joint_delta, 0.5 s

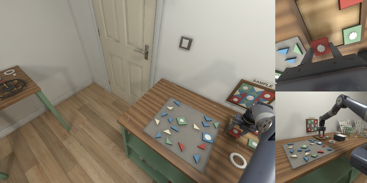R joints 2 72 41 0 67 -3, 695 -22 54, 0 0 -100, 3 -100 0, 56. Torso joints 541. Base. Camera 5 206 771, 55 46 -70, 65 -76 0

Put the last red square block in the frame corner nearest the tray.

R497506500496491499494 B500500500
